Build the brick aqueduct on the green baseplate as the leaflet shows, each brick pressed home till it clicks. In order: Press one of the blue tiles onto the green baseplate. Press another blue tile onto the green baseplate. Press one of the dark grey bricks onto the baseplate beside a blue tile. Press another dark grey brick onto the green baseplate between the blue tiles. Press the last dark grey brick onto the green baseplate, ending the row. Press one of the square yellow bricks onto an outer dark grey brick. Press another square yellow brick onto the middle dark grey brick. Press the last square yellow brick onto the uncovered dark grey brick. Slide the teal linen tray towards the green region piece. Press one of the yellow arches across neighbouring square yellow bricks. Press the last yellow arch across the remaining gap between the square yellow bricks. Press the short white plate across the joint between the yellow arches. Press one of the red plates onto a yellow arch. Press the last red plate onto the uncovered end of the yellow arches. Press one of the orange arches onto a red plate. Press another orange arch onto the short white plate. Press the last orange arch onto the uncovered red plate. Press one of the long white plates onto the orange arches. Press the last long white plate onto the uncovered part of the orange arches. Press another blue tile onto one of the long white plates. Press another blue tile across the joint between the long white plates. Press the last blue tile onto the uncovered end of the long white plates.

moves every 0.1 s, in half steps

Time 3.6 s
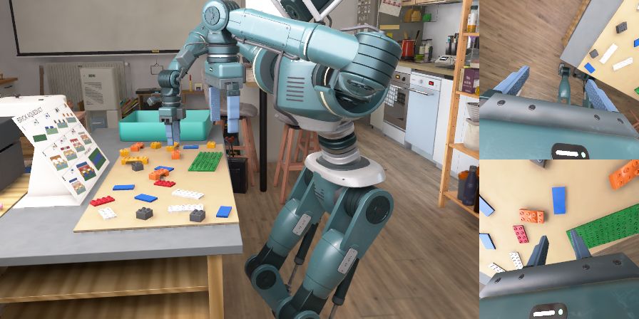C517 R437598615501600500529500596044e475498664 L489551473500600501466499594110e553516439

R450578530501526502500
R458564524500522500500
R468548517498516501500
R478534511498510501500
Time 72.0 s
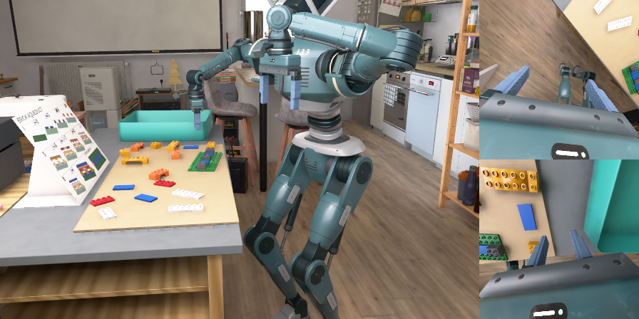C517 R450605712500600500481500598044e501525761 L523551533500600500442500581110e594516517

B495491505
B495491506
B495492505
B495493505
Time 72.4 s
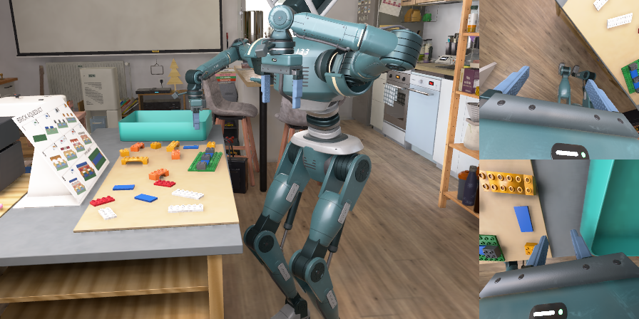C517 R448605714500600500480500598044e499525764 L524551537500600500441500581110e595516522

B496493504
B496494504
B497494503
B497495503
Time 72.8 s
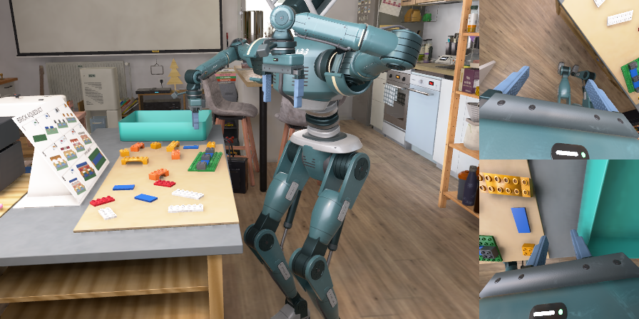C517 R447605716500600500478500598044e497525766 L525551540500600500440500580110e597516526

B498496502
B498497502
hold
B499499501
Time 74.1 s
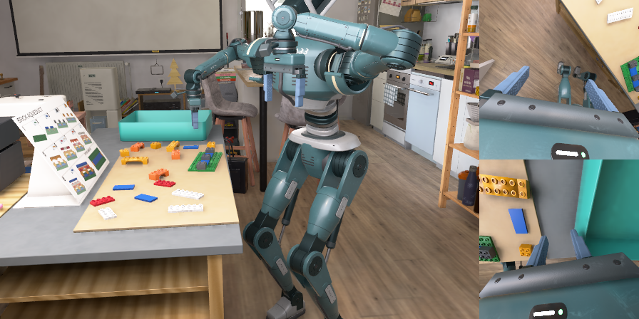C517 R446605718500600500477500597044e496525769 L526551542500600500439499579110e598516529

B499497502
B498497502
B498497502
B498497502
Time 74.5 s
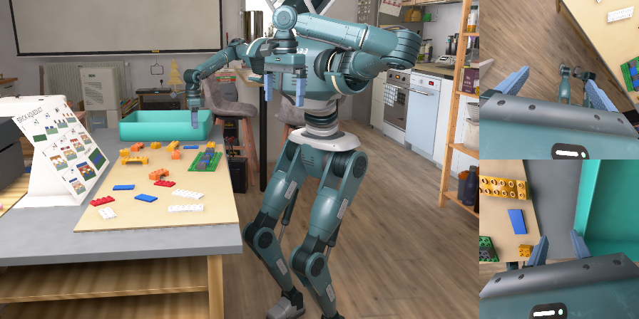C517 R446605719500600500477500597044e495525769 L527551543500600500439499579110e598516530

B498496502
B497496502
B497496502
B497496503
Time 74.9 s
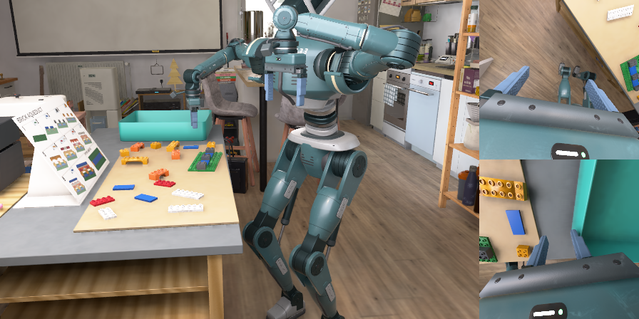C517 R445605720500600500476500597044e494525771 L527551545500600500438499579110e599516533

B498496503
B498495503
B497495502
B497495503
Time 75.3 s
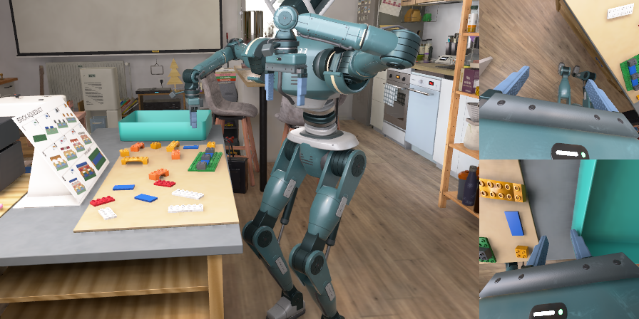C517 R444605721500600500475500597044e493525773 L528551547500600500437500578110e600516536

B497495503
B497495503
B497495503
B497496503
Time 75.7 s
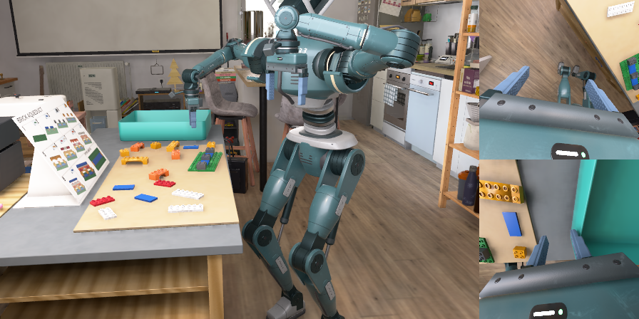C517 R444605723500600500475500597044e492525774 L528551549500600500437499577110e600516538

B497496503
B497495503
B497495503
B497495502
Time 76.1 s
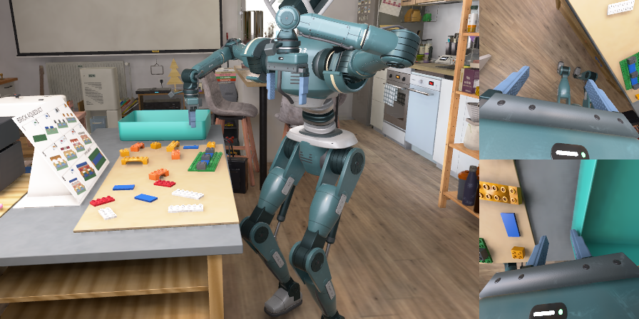C517 R443605724500600500474500596044e490525776 L529551551500600500436500577110e601516540

B497496502
B498496503
B498496503
B498496502
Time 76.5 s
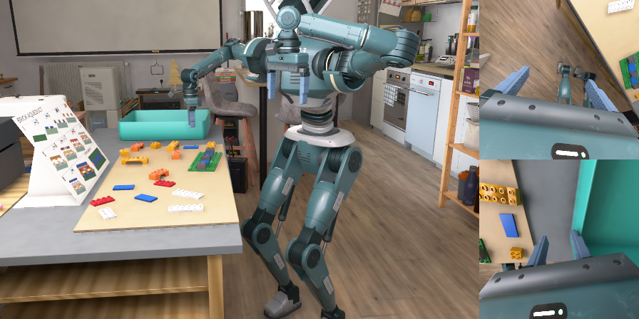C517 R442605725500600500473500596044e489525777 L530552553500600500436499576110e602516543

B497496502
B497496502
B498496502
B498497502
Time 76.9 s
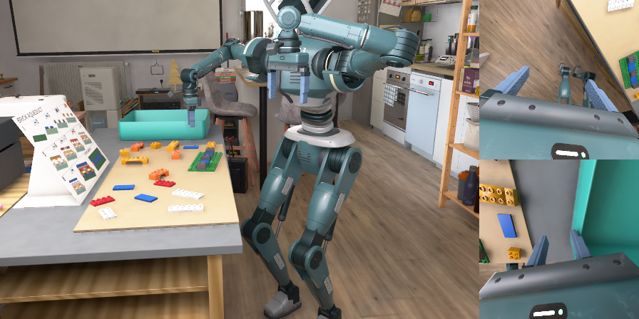C517 R442605726500600500473500596044e488525779 L530551555500600500435499576110e602516545

B498497502
hold
B499498501
B499498501
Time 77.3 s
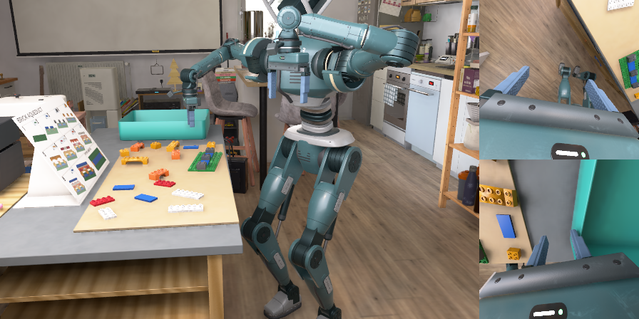C517 R441605727500600500472500596044e488525780 L530552555500600500435499576110e603516546

B499498502
B499498501
hold
hold
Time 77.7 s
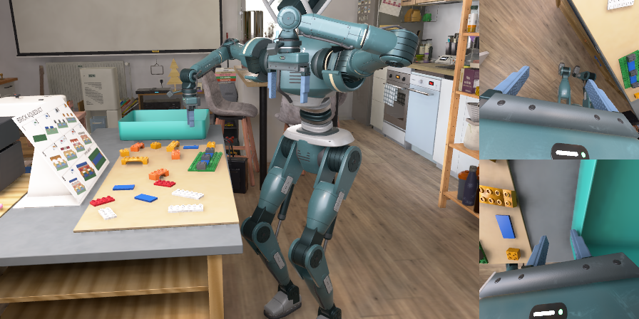C517 R441605727500600500472500596044e487525780 L530551556500600500435500576110e603516547

hold
B500500501
B499499501
B498497502
B497496502
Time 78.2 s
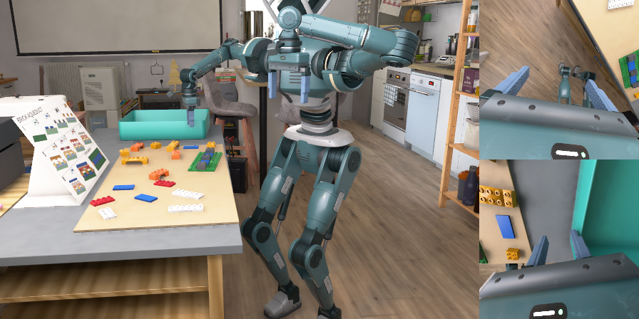C517 R441605727500600500472500596044e487525781 L531552557500600501434499575110e603516548

B497495503
B497494504
B496493504
B495492505
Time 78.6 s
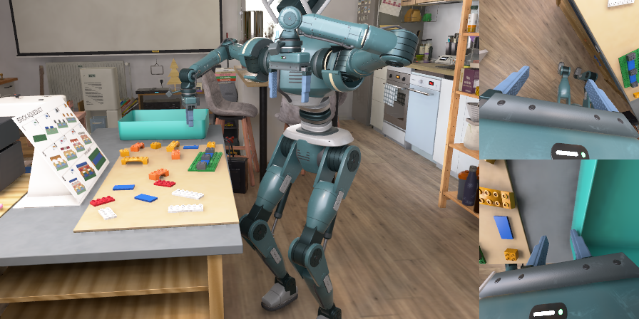C517 R440605729500600500471500596044e485525783 L531552559500600501434499575110e604516551

B494491505
B494491505
B495491505
B495491506
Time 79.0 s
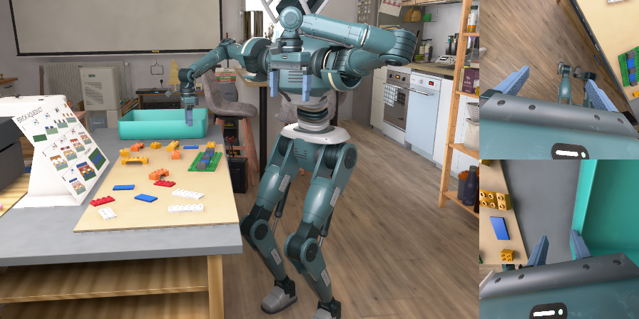C517 R438605732500600500469500595044e483525786 L532551563500600500433499574110e605516556

B495491506
B495492505
B496493504
B496494503
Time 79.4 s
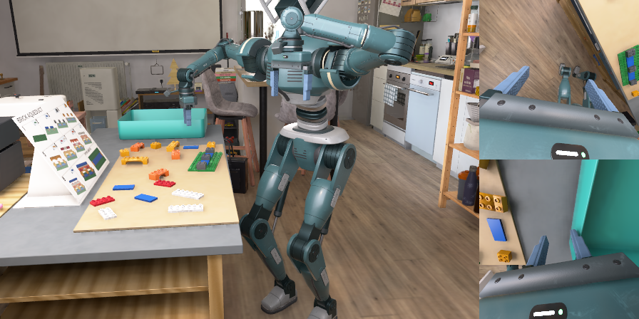C517 R436605734500600500468500595044e480525789 L533551567500600500431499573110e606516561

B497495503
B497496502
B498497502
hold
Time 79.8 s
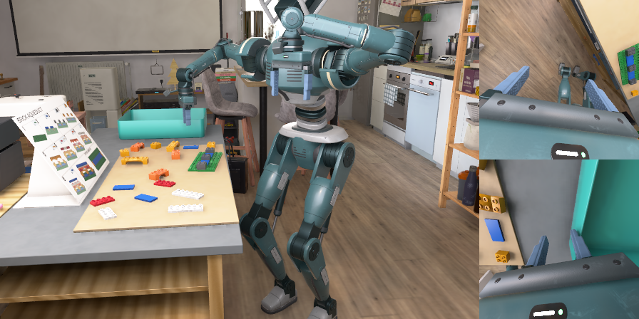C517 R436605735500600500467500594044e479525790 L534551569500600500431499572110e606516563

hold
B499499501
B498497502
B497495503
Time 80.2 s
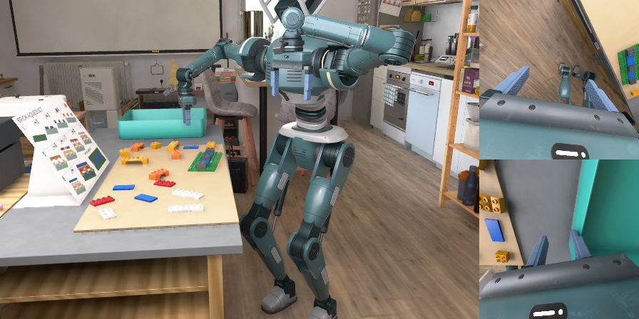C517 R435605735500600500467500594044e479525791 L534552569500600501431499572110e607516564

B497494503
B496493504
B496493504
B495492505
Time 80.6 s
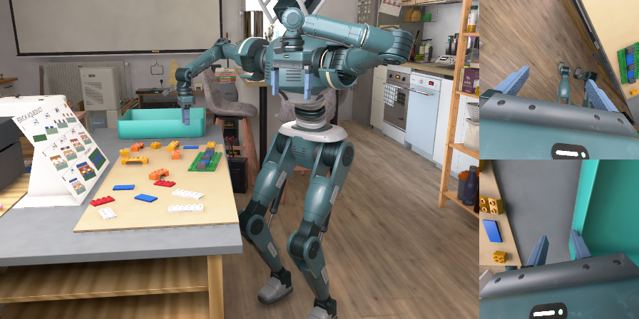C517 R434605737500600500466500594044e477525793 L535551572500600500430499571110e607516568

B495491505
B494491505
B494491505
B494491506
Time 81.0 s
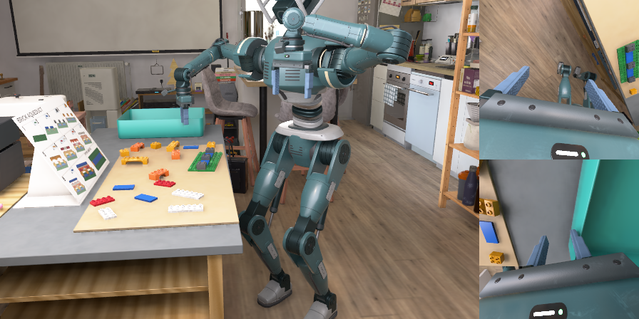C517 R432605739500600500464500593044e474525796 L535551576500600500429499570110e608516573

B495492506
B496492505
B496493504
B496494503
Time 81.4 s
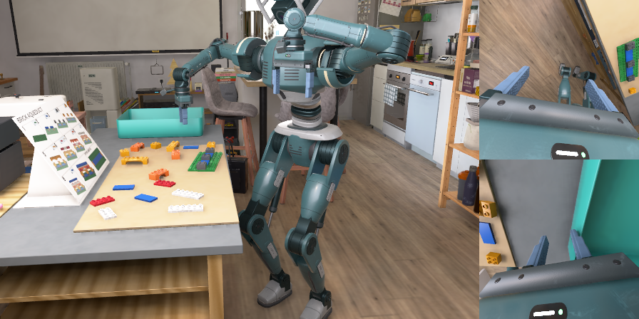C517 R431605741500600500463500593044e472525798 L536552579500600500428499569110e609516577

B497495503
B498496502
B498497502
hold
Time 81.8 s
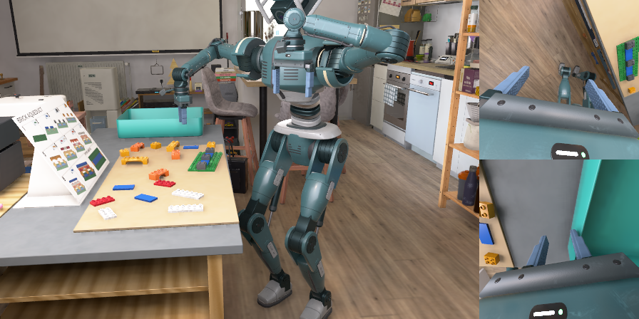C517 R430605742500600500462500593044e471525800 L536552581500600500427500569110e609516580

hold
B499499501
B498497502
B497495503
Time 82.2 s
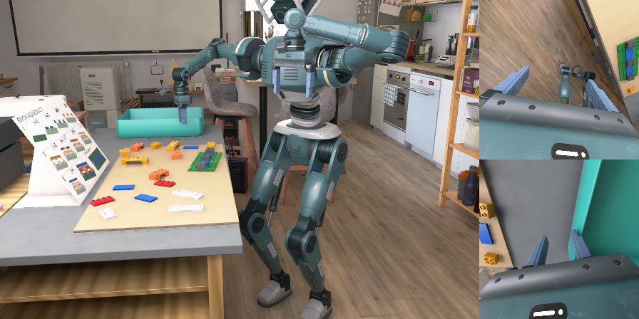C517 R430605743500600500462500592044e470525800 L537552582500600500427499568110e610516581

B497494503
B496493504
B496492504
B495492505
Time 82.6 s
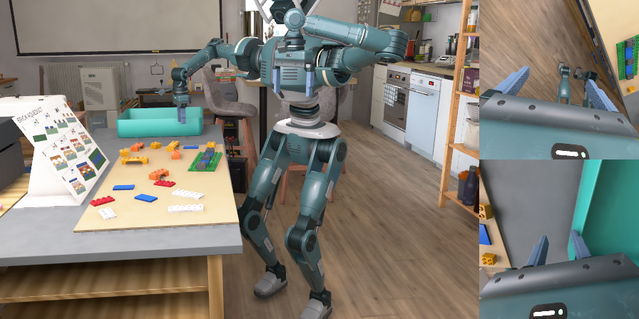C517 R428605744500600500461500592044e468525803 L537552585500600500426499568110e610516584

B495492505
B494491506
B494491506
B494491505
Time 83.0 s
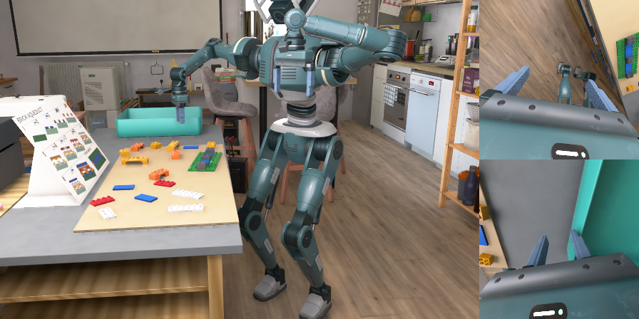C517 R427605746500600500459500591044e465525805 L538551589500600500425499566110e611516589

B495491505
B496492504
B496493504
B496494504
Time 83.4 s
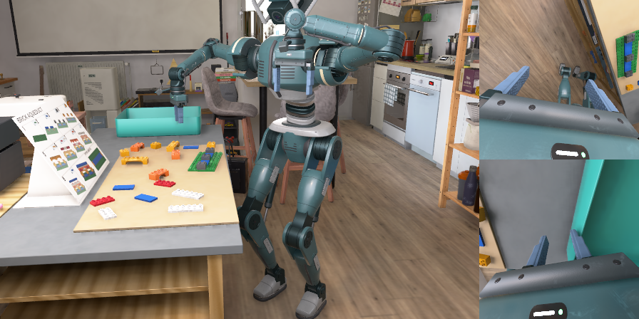C517 R425605749500600500458500591044e463525808 L538551592500600500424500565110e611516594

B497495503
B498497502
hold
B499499501
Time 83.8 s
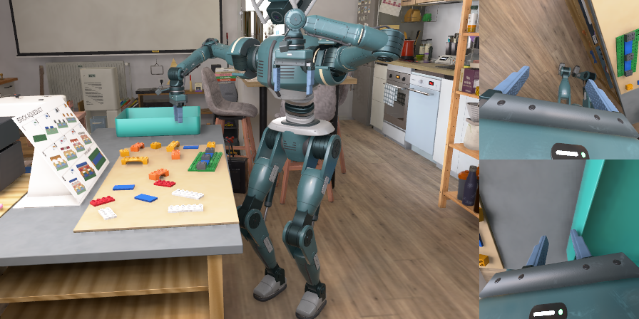C517 R424605749500600500458500591044e462525809 L538551594500600500424500565110e611516596

B499498501
B498497502
hold
hold
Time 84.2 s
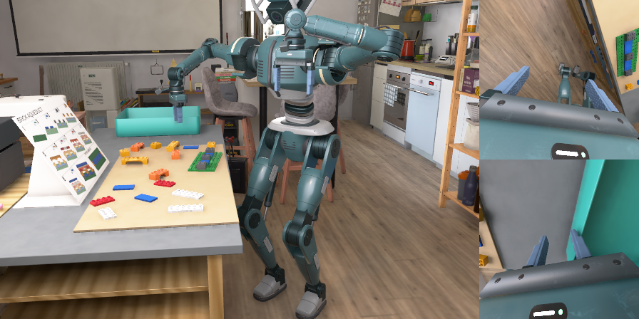C517 R424605750500600500457500590044e461525810 L539551595500600500424500565110e612516597

hold
R496492485500508500500
R492484469500518500500
R486482451499528498500
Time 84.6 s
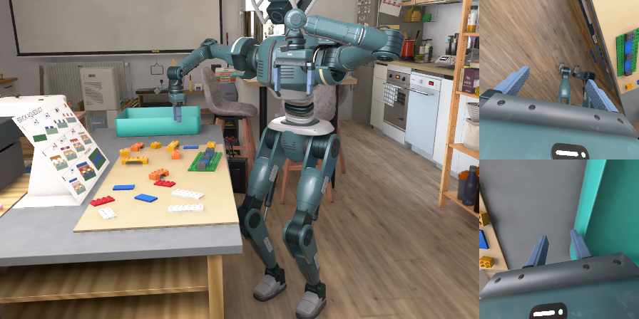C517 R423604747500600500463500593044e459526808 L539551595500600500424500565110e612516597

R482484439499534498500
R481490432500536500500
R483496430500536500500
R481500432500538500500
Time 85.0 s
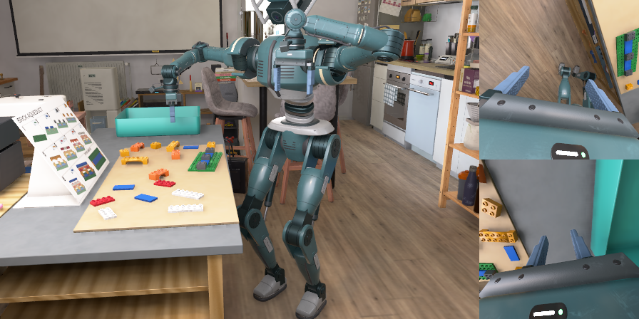C517 R418601732500600500491500600044e445531798 L539551595500600500424500565110e612516597

R480504433500538500500
R481508432500536500500
R483512433500536500500
R481514432500538500500
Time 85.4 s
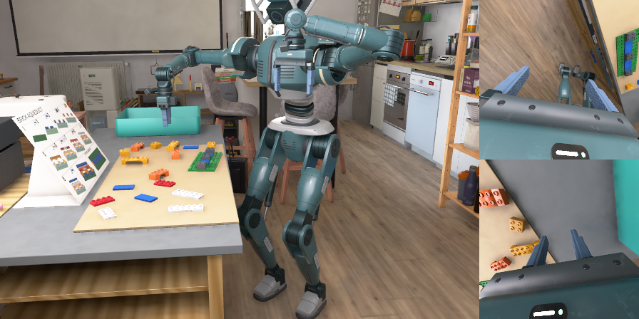C517 R415603719500600501514499599044e437534789 L539551595500600500424500565110e612516597

R480516433498538501500
R481520434497536500500
R483522438499536498500
R485526439500536500500e472512439
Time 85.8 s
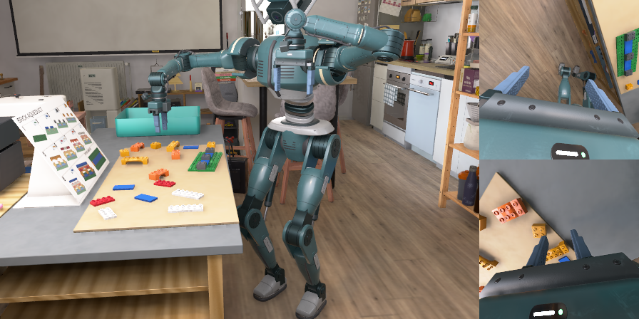C517 R410607705501600500540500592044e430539776 L539551595500600500424500565110e612516597

R487528445500532500500e477510442
R487526460498524501500e485514456
R494524475500518500500
R495514486
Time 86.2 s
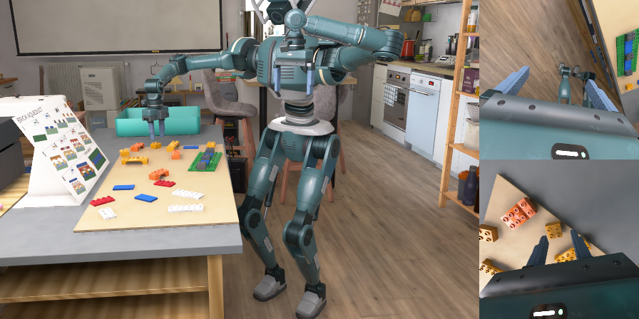C517 R408612697500600501557499582044e426541767 L539552595500600500424500565110e611516597

hold
hold
hold
hold
R494506499498498501500
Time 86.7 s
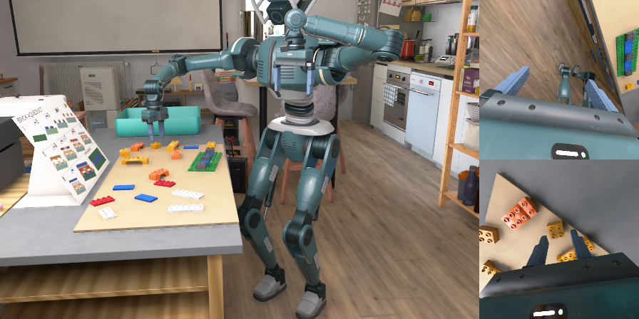C517 R407613696500600500558500582044e426541766 L539551595500600500424499565110e611516597

R490514497
R493522498
R497524500
R500524500
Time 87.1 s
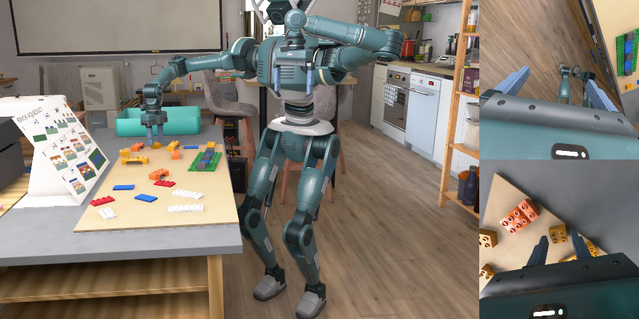C517 R406617696500600500557500582044e426543765 L539551595500600500424499565110e611516597

R500520500
R500512500
hold
hold
hold
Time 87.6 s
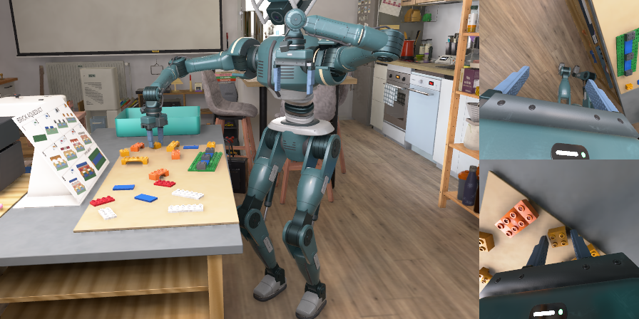C517 R406619696500600500557500582044e426544765 L539551595500600500424499565110e611516597

R500500500500500500460
R500500500500500500460
R500500500500500500460
hold
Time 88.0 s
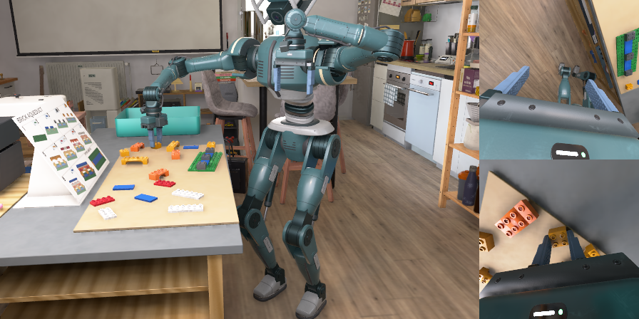C517 R406619696500600500557500582031e426544765 L539551595500600500424499565110e611516597

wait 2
R503490498500498500500
R506474495500496500500
R525458486500490500500
R552452473500484500500
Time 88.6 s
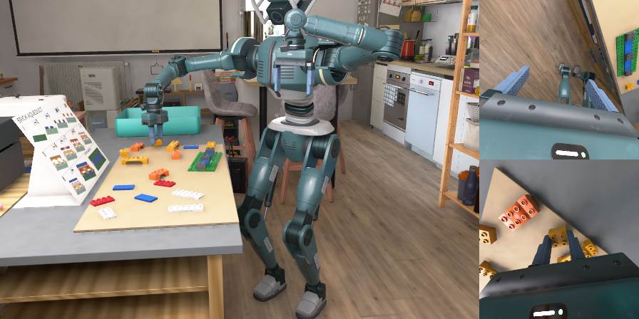C517 R408615694500600500554500584031e426542765 L539551595500600500424500565110e611516597

R578454461500480500500
R591462455500478500500
R597470453500478500500
R599476449499476498500
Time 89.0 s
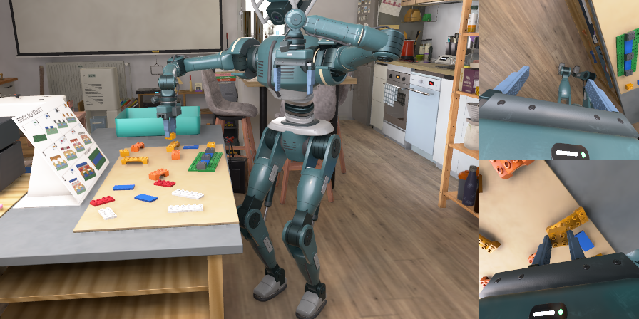C517 R426606685499600500541501591031e424542760 L539551595500600500424500565110e611516597

R599482449500476497500e489500436
R602488449502476499500
R600494450500478500500
R600504450499478498500
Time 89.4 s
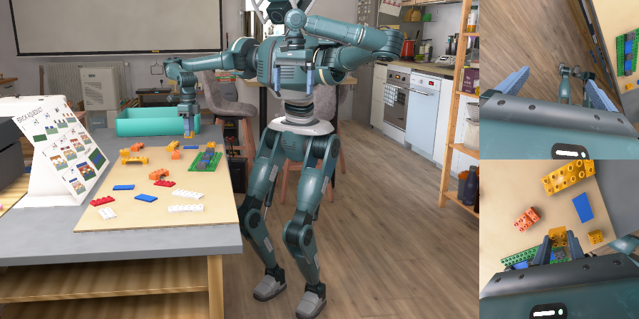C517 R447604674499600500524500597031e422543745 L539551595500600500424500565110e611516597

R594514455499480498500
R578522461499482498500
R558528471499486498500
R536528481500490500500
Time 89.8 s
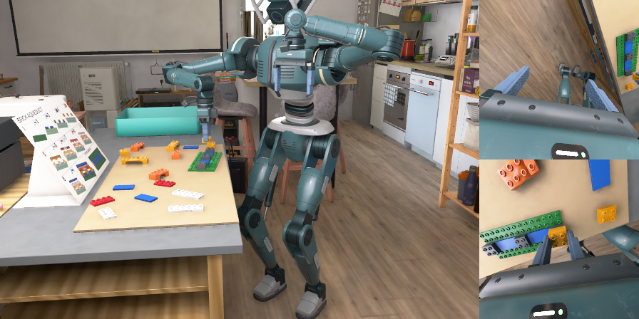C517 R463608666500600499511501599031e424548730 L539552595500600500424500565110e611516597

R518522491500494500500
R506510495
hold
R500500500
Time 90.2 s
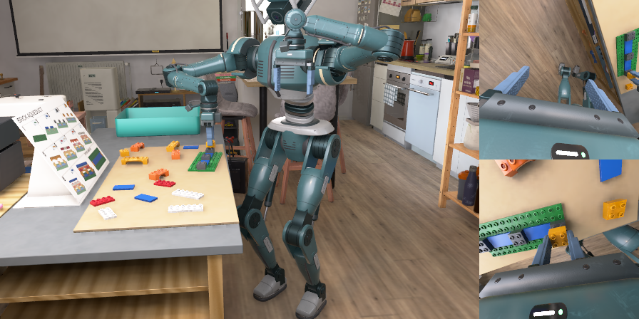C517 R466611664500600499509501600031e425550727 L539551595500600500424499565110e611516597

hold
R497502502
R494506502500498500500
R494510502
R496510501
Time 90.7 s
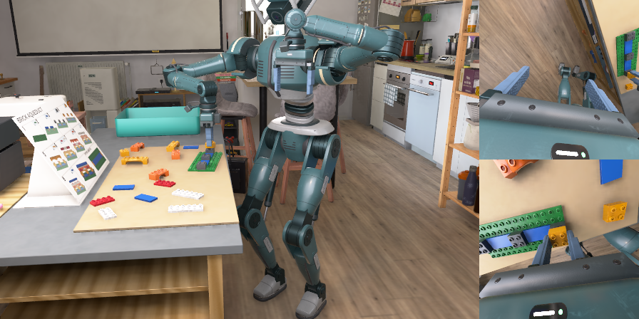C517 R465612665500600499508501600031e425550728 L539551595500600500424499565110e612516597

R500506500
R502502499
hold
R501502502
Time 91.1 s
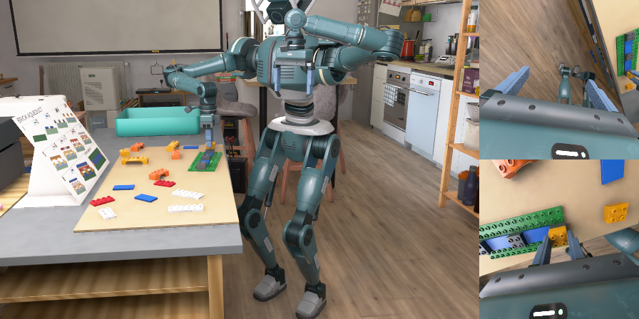C517 R465612665500600500508500600031e425550728 L539551595500600500424499565110e612516597

R501504502
R501506502
R500514500
R500524500
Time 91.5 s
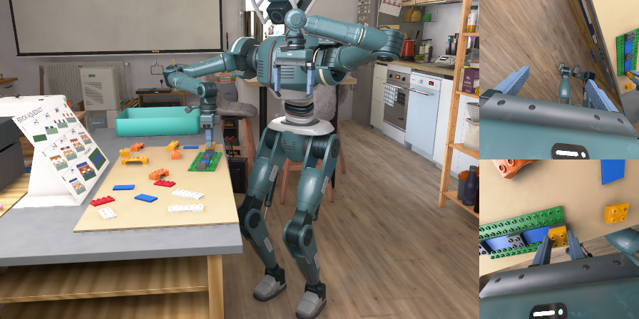C517 R465613665500600499508501600031e425551728 L539551595500600500424499565110e611516597

R500526500
R500524500
R500520500
R500508500
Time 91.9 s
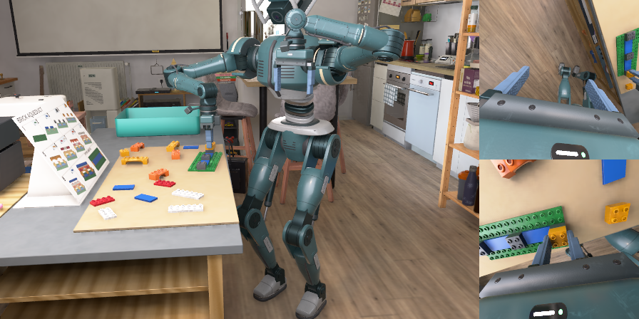C517 R465613665500600499508501600031e425551728 L539552595500600500424499565110e612516597

R501504502
R500502500
hold
hold
hold
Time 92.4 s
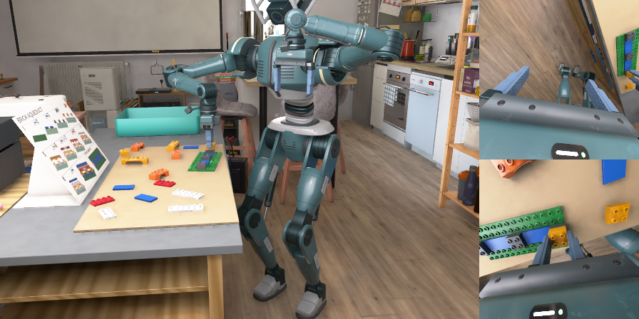C517 R465613665500600499508501600031e425551728 L539551595500600500424499565110e612516597

R500502500500500500510
hold
hold
hold
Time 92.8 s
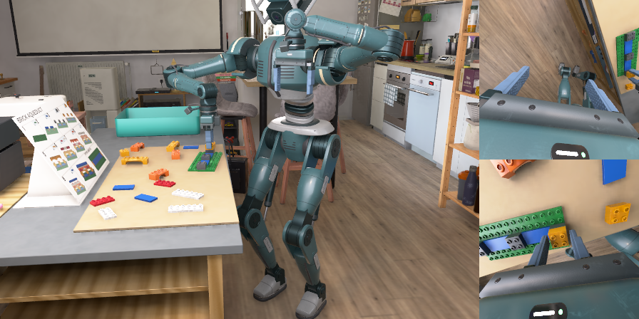C517 R465614665500600499508501600041e425551728 L539551595500600500424499565110e611516597

R500490500500500500503
R500474500
R499460518
R498460551
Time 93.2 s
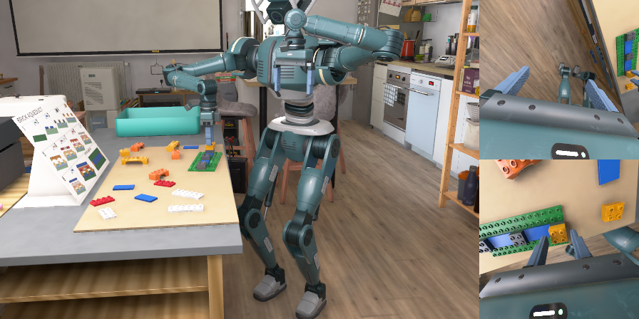C517 R465609666500600499508501600044e424549729 L539551595500600500424499565110e611516597

R497474582
R497498600
R497520597
R497532580500502500500
